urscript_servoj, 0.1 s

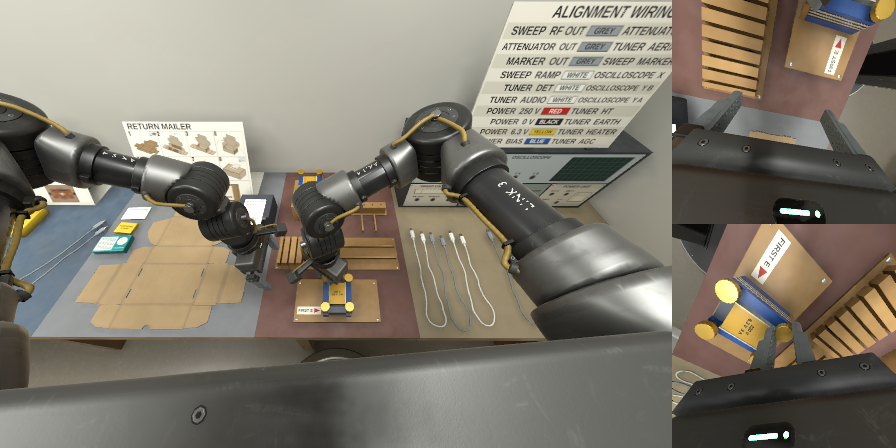R joints 87 -4 -112 108 -70 -9 62, 373 4 90, 0 0 -100, 66 75 0, 24. L joints 97 28 -122 124 -50 -9 85, 404 151 123, -2 -21 -98, -100 8 0, 110. Torso joints 801. Base. Head -4 54. Camera 123 -5 687, 58 -5 -81, -8 -100 0
servoj([1.5255, -0.0757, -1.9508, 1.8791, -1.2232, -0.1588, 1.0813]) # right
rq_move(200) # right
servoj([1.6955, 0.4928, -2.1328, 2.1662, -0.8735, -0.1651, 1.4831]) # left
rq_move(0) # left
set_torso([0.801])
set_base([0.000, 0.000, 0.0000])
set_head([-0.0767, 0.9439])

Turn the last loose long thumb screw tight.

servoj([1.5283, -0.0788, -1.9515, 1.8775, -1.2235, -0.1549, 1.6099]) # right
rq_move(226) # right
servoj([1.6973, 0.4934, -2.1320, 2.1672, -0.8743, -0.1634, 1.4841]) # left
set_torso([0.800])
set_base([0.000, 0.000, 0.0001])
